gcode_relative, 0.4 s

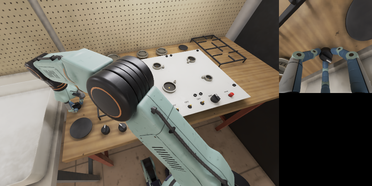R 459 410 839, 0 0 -100, -42 91 0, 33, tips 0 -23 146, 21 12 146, -22 12 146. Base. Head -17 53. Camera 64 188 1350, 58 -18 -79, -30 -96 0

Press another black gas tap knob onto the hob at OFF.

G91 G1 X0.0 Y0.0 Z3.7 A0.0 B0.0 C0.0 S15.0
M100 (thumb) 0.0 20.3 -15.5
M100 (index) -23.6 -12.9 -24.6
M100 (middle) 24.6 -13.3 -25.9
